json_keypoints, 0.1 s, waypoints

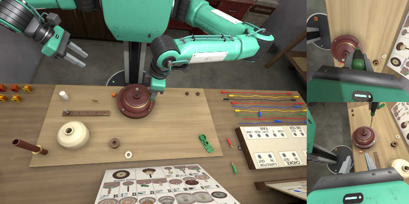R 413 -216 260, 0 67 -74, 100 1 1, 44. L 531 66 216, 1 0 -100, 100 -9 1, 29. Base. Camera 848 -26 694, -49 16 -86, 6 99 15
{"right": {"points": [412.4, -297.0, 349.0, 380.5, -216.4, 260.0, 444.8, -216.0, 260.5]}, "left": {"points": [529.6, 66.9, 335.9, 555.1, 64.1, 216.1, 506.5, 68.7, 215.6]}, "base": [0.0, 0.0, 0.000]}

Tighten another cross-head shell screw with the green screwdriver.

{"right": {"points": [412.6, -296.8, 348.7, 381.0, -216.3, 259.5, 445.3, -216.1, 260.1]}, "left": {"points": [530.5, 66.1, 336.4, 540.7, 70.0, 216.5, 522.2, 62.1, 216.4]}, "base": [0.4, 0.1, 0.000]}
